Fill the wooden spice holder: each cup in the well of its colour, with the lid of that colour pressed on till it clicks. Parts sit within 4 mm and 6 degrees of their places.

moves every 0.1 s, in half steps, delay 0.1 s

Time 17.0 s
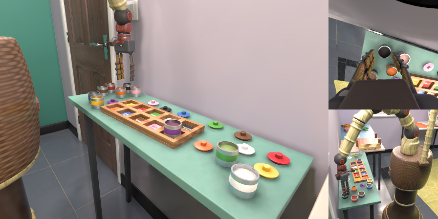C520 R456545492501600502588500453057e420395432

R502516496
R507532495500500500488
R507536495
R504526498
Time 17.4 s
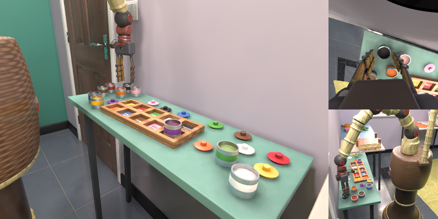C520 R457549492501600502588500453057e421398433

R498514498
hold
R498496496
hold
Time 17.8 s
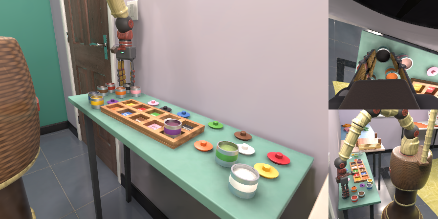C520 R457553492501600502588500453049e422401435

R500496496500500500496
hold
hold
hold
R500480496
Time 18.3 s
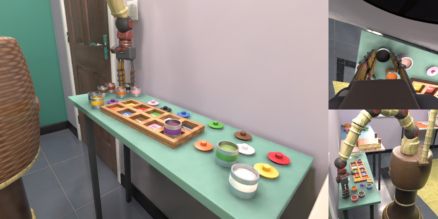C520 R457553492501600502588500453048e422401435

R503460492
R510434479
R521420460
R535428438
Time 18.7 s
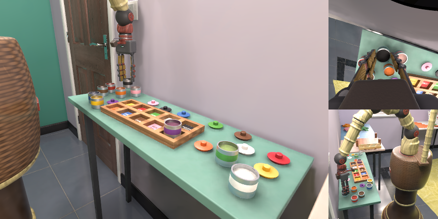C520 R459544489501600502588500453048e421395431

R547448419
R555470407
R557484404
R555494402
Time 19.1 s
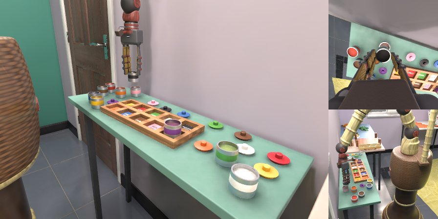C520 R469534472501600503588500453048e424385419

R555496402
R557496402
R557496402
R555496402
